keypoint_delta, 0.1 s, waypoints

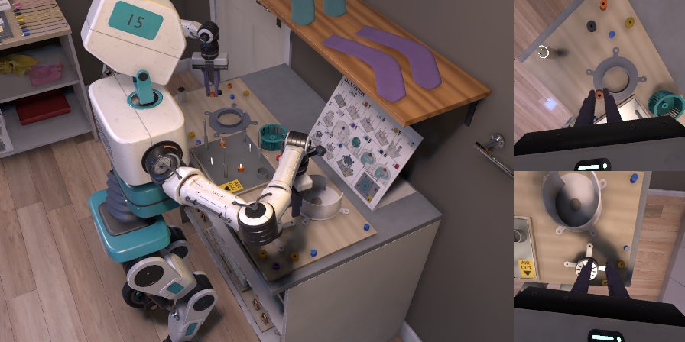R 113 1196 1094, 0 100 0, 39 0 -92, 31. L -166 1195 1691, 0 100 1, 100 0 -3, 20. Base. Camera 2142, 0 69 72, 100 0 0

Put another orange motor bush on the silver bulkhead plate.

R501500500498501499498501500 L499467424481501498519501497 B500500500
